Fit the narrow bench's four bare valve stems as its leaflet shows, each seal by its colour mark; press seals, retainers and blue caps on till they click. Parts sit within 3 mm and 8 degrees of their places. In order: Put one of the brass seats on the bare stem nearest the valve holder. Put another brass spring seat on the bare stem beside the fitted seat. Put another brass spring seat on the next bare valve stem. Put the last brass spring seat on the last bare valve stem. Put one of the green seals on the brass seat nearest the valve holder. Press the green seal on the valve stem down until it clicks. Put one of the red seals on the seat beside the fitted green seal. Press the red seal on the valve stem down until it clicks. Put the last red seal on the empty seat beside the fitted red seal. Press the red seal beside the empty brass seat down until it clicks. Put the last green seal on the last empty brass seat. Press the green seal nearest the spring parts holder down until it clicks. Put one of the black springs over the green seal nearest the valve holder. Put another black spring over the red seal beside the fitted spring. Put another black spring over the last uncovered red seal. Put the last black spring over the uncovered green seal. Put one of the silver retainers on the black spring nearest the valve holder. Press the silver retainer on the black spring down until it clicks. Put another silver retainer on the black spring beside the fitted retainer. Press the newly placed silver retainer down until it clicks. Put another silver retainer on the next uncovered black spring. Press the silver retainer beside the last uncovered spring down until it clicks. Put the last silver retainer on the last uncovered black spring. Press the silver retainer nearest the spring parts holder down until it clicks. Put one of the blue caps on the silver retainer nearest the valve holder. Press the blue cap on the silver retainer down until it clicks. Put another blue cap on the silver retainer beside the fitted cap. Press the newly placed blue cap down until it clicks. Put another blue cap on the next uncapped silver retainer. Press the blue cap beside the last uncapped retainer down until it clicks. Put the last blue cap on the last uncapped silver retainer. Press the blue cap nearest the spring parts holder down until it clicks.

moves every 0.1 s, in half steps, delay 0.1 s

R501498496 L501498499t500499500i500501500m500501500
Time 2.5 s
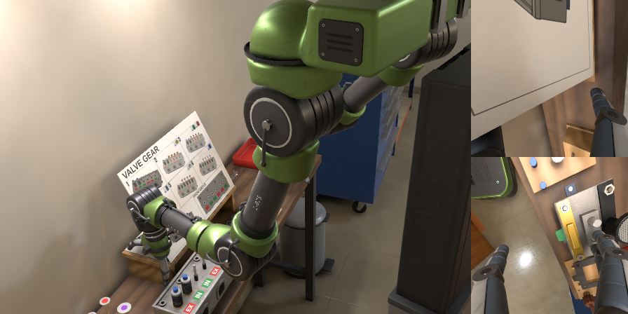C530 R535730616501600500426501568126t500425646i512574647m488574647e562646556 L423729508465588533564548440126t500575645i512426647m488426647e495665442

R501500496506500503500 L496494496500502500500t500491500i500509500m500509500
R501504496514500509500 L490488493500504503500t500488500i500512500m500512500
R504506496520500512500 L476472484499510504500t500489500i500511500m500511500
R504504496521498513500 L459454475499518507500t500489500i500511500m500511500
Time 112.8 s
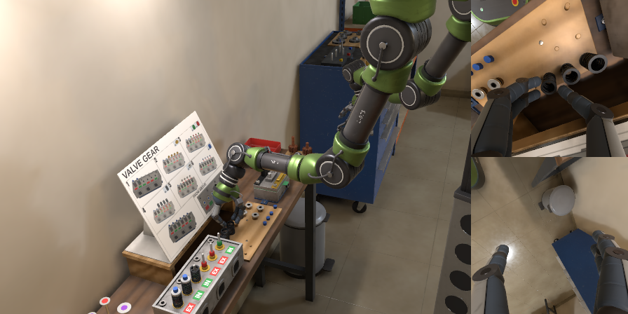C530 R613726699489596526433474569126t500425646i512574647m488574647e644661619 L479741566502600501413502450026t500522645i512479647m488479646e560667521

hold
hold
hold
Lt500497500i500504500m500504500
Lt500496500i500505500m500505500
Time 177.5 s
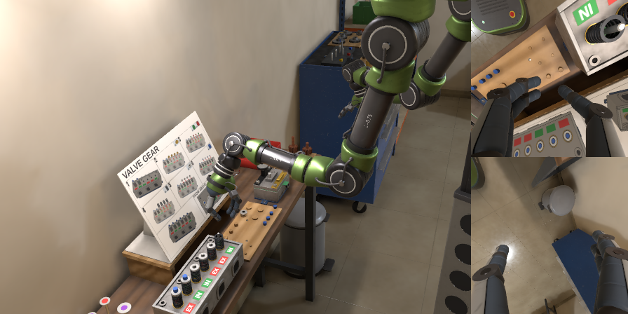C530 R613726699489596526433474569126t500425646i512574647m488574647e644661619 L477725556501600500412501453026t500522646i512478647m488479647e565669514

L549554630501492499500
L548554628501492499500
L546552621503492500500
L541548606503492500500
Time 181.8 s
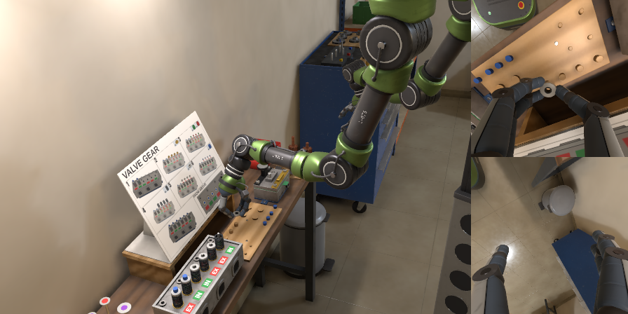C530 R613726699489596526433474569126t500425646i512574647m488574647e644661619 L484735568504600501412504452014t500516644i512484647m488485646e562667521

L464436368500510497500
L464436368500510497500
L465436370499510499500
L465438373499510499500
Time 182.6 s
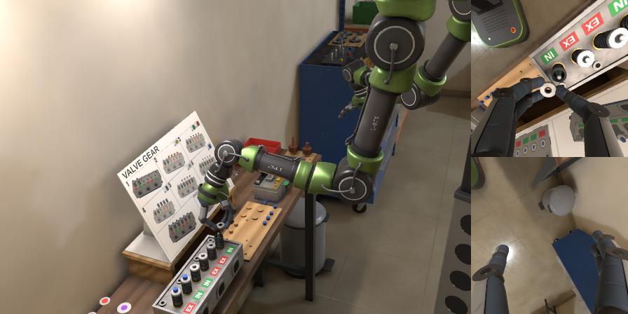C530 R613726699489596526433473569126t500425646i512574647m488574647e644661619 L473717531507600501408507461014t500516644i512484647m488485646e567670509

L495502476
hold
hold
hold
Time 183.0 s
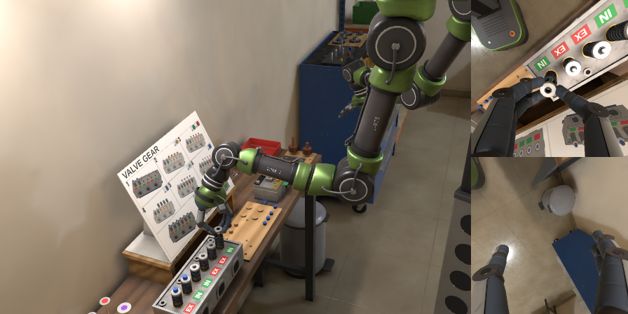C530 R613726699489596526433474569126t500425646i512574647m488574647e644661619 L472717527507600500408507462014t500516644i512484647m488485646e567670508

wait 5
L503502500497500500500
L501508499
L501514499496500502500
L501516499i500511496
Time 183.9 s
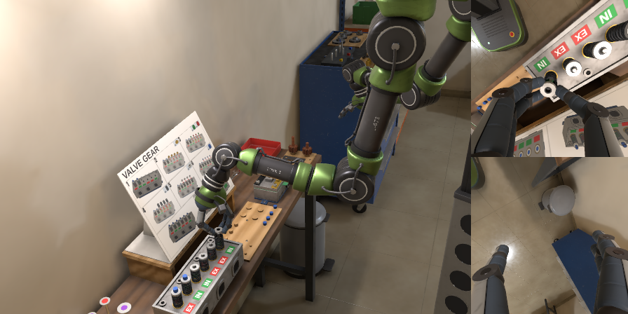C530 R613726699489596526433474569126t500425646i512574647m488574647e644661619 L472718527507600499408506462014t500516644i512484647m488485646e567670508

L501516499
L501516499
hold
hold
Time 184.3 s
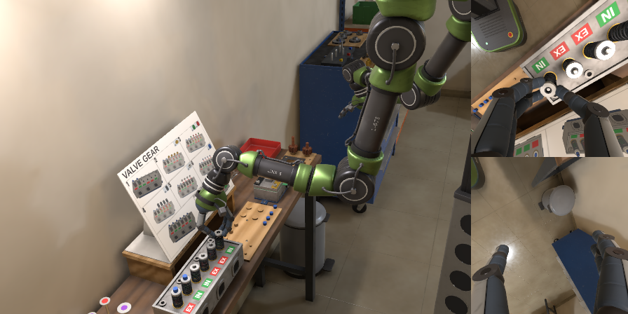C530 R613726699489596526433474569126t500425646i512574647m488574647e644661619 L472720527507600498408505462014t500516644i512485646m488485646e567670508

hold
hold
Lt500492498i500508497m500508498
Lt500497499i500503499m500503499
Lt500501500i500499500m500499500
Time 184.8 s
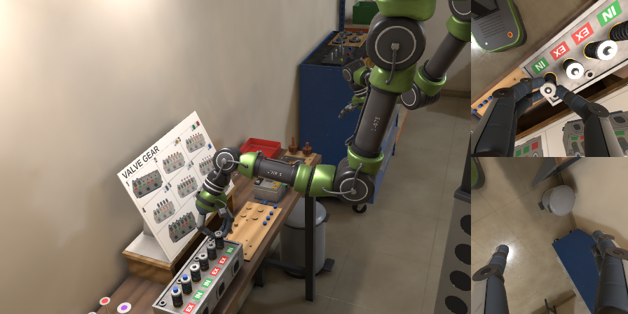C530 R613726699489596526433474569126t500425646i512574647m488574647e644661619 L472721527507600498408505462015t500516645i512485646m488485647e567670508

Lt500502500i500498500m500498500
Lt500503500i500496500m500497500
Lm500496500
Li500497500
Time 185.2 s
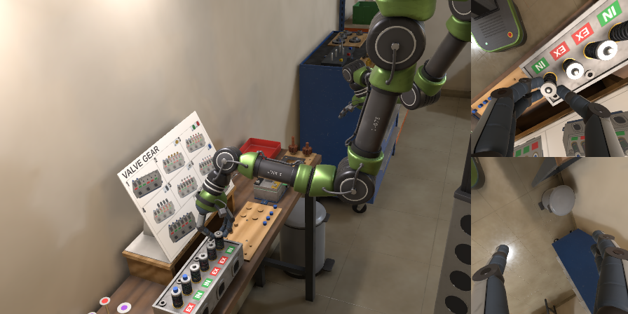C530 R613726699489596526433474569126t500425646i512574647m488574647e644661619 L472721527507600498408505462020t500519645i512482647m488483647e567670508

Li500497500m500497500
Lt500501500i500498500
hold
Lt500502500
L501492499m500499500
L500484497
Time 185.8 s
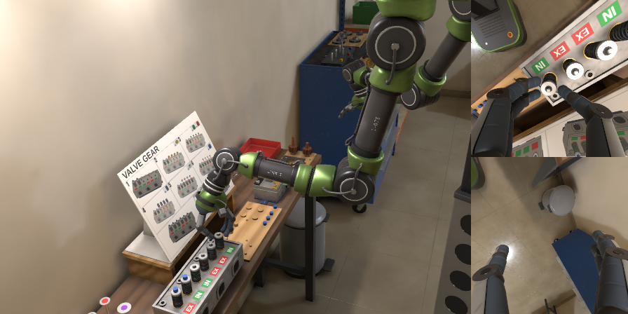C530 R613726699489596526433474569126t500425646i512574647m488574647e644661619 L472721527507600498408505462026t500522645i512479647m488479647e567670508

L491482495502500504500
L481486491503500508500
L478498488503500511500
L480508489503500511500
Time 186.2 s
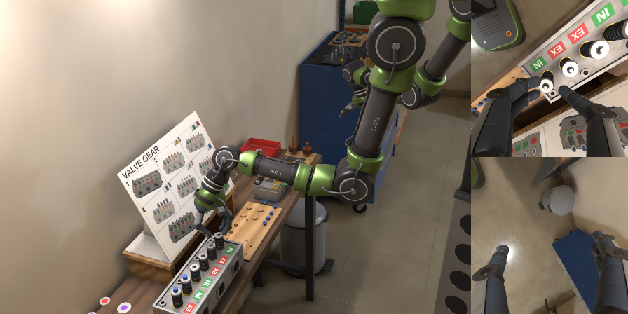C530 R613726699489596526433474569126t500425646i512574647m488574647e644661619 L470718526504600499408503462027t500523645i512479647m488478647e567670508

L487520493
L494528495
L497534497m500503500
L497538497i500502500m500504500
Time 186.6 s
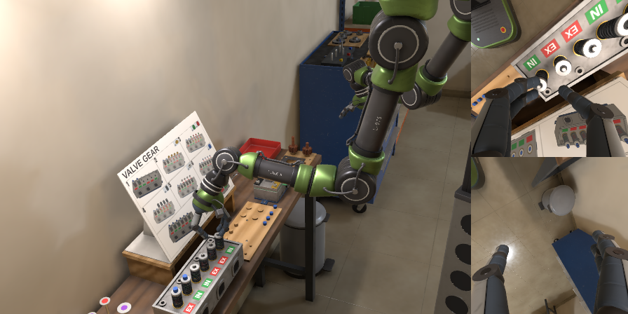C530 R614726699488596526433473569126t500425646i512574647m488574647e644661619 L468719525500600500407501462029t500523645i512477646m488475646e567670507

L496538496499500501500m500505500
Li500502501
L496536496i500502502m500505501
Lm500506501
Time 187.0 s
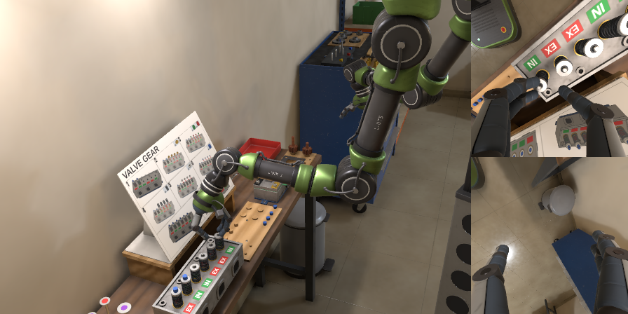C530 R614726699488596526433473569126t500425646i512574647m488574647e644661619 L469719525501600501407501463029t500523645i512477645m488476645e566670508

Li500503502m500507501
hold
Li500504503m500508502
hold
Lm500509502
L496530496m500509501
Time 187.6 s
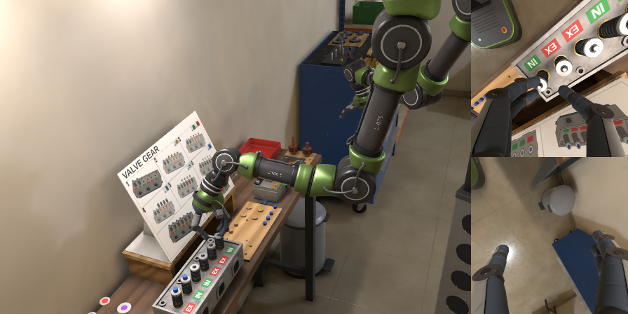C530 R614726699488596526433473569126t500425646i512574647m488574647e644661619 L469719525501600501407502463029t500523645i512478646m488476647e566670508

L496522496m500509501
L497510497i500504501m500510500
L499498499
L509490505
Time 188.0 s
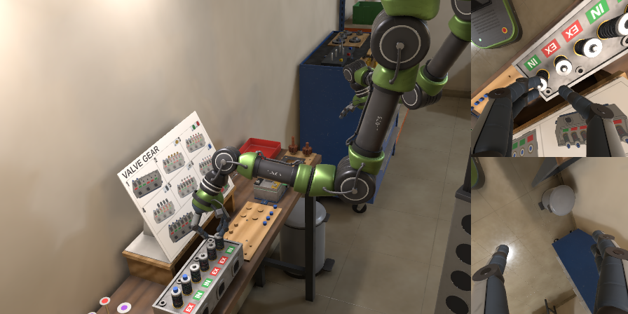C530 R614727699489596526433473569126t500425646i512574647m488574647e644661619 L468719525502600501407502463028t500523645i512478648m488477648e566670508

L519484512m500510498
L525480515i500500499m500503498
L527478514i500498499m500495499
Lm500493500
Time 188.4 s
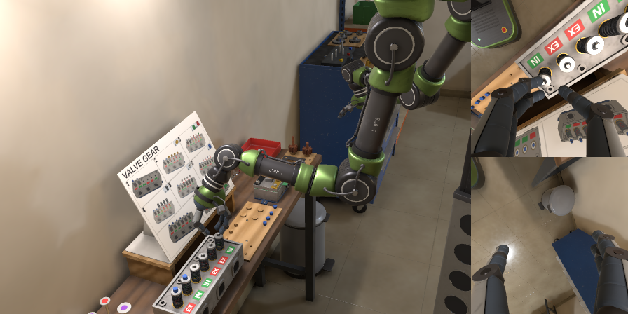C530 R613726699489596526433474569126t500425646i512574647m488574647e644661619 L470717527500600500407500462022t500523645i512481648m488486646e568670507

Li500498499
hold
Li500499500
Lm500499500
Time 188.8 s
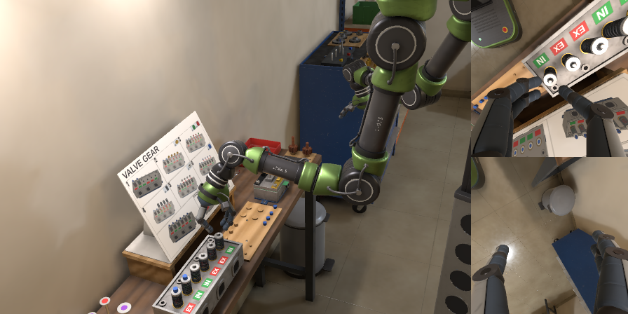C530 R613726699489596526433473570126t500425646i512574647m488574647e644661619 L472715528500600500407500462026t500523645i512479646m488479647e570670507

hold
hold
hold
L506492503t500496500i500505500m500505500
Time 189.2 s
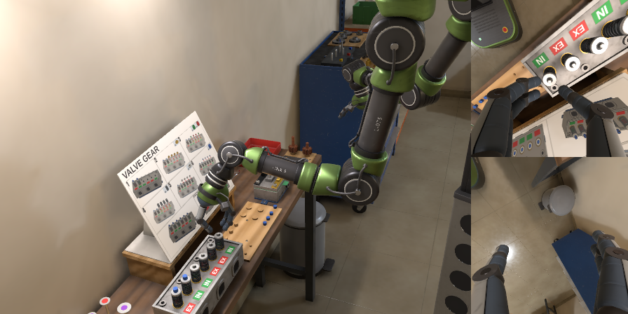C530 R613726699489596526433474569126t500425646i512574647m488574647e644661619 L472716528500600500407500462027t500523645i512479647m488479647e570670507

L509490508500502500500
L518496525500506500500t500496500m500505500
L531508543500510500500i500502499m500502499
L546524565501516499500t500494498i500505498m500505498
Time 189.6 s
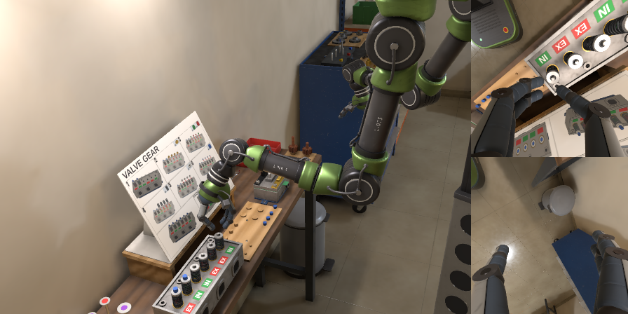C530 R613726699489596526433474569126t500425646i512574647m488574647e644661619 L473715530500600500407500464019t500519645i512483647m488483647e570671507

L561534584501520499500t500499499i500502499m500502499
L572542596501522499500t500495498i500505499m500505499
L575544605501524499500t500492497i500507498m500507498
L578546607501526499500t500491497i500508498m500507498
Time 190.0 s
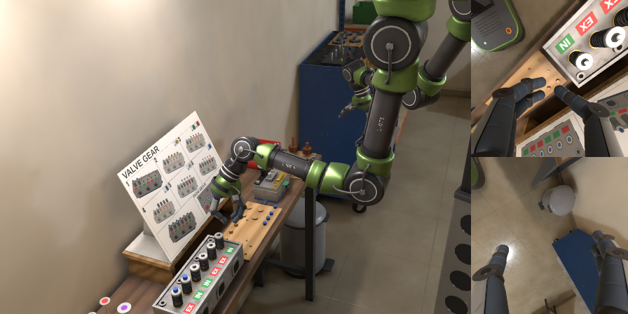C530 R613726699489596526433474569126t500425646i512574647m488574647e644661619 L482720543500600500404500473011t500515644i512487645m488487645e575671507

L578546610501526499500t500504503i500496502m500496502
L579548609501526499500
L579548609501526499500t500508503
L579548609501526499500
